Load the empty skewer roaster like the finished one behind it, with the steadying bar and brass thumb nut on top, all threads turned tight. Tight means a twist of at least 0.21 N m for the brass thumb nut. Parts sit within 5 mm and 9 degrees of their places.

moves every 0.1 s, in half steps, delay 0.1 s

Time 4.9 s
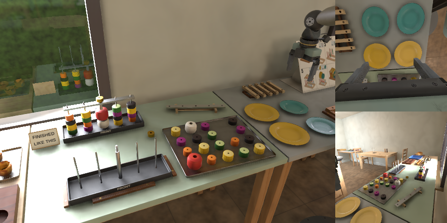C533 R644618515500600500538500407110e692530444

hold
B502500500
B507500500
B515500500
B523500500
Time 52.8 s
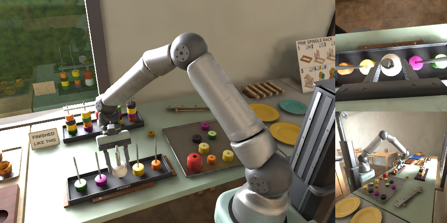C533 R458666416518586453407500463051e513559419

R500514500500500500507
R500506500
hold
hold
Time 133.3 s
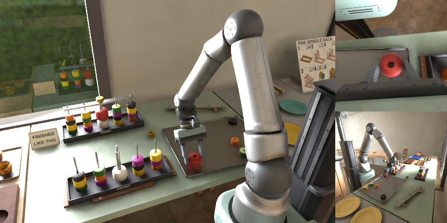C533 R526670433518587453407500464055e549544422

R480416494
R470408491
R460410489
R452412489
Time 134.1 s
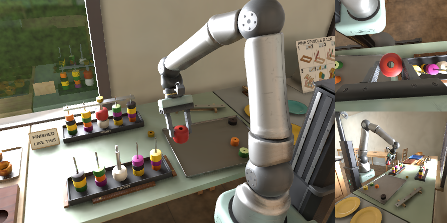C533 R510634429518587454407500464055e552533402

R407470476
R403482476
R403490476500500500500
R401498476
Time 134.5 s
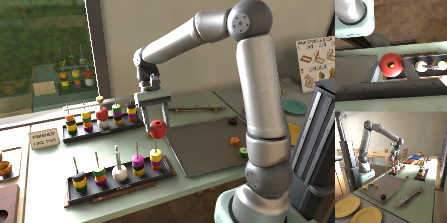C533 R490627424518587453407500464055e545536405

R403502476e449530531
R405506476e447534531
R411510478e447534525
R434516484
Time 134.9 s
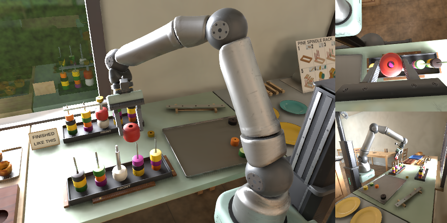C533 R468627419519587453407500463055e533542411

R462518491
R484510496
hold
hold
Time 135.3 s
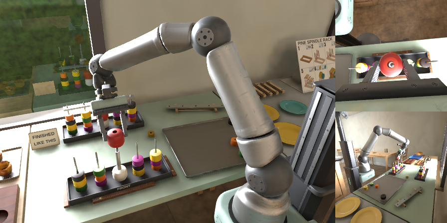C533 R458630416519587453407500464055e526547414

hold
hold
R500504500
R500510500
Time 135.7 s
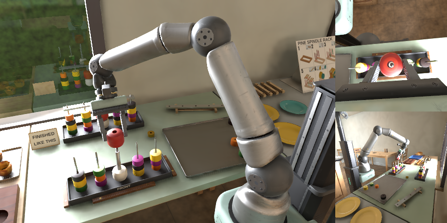C533 R458630416518587453407500464055e526546414

R500518500
R500526500
R500532500
R500540500
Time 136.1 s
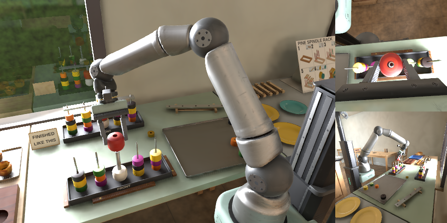C533 R458635416518587453407500464055e525547414

R500550500
R500558500
R500562500
R500560502e485524522
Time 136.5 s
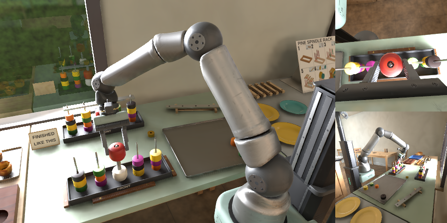C533 R458646416518587453407500464055e522551417

R500550502
R502538500
R500526500
R500514500500500500508
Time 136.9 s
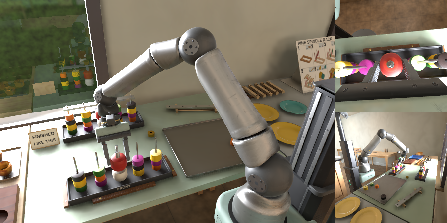C533 R458657416518587453407500464055e519555421

R500506500
R500502500
hold
hold
hold
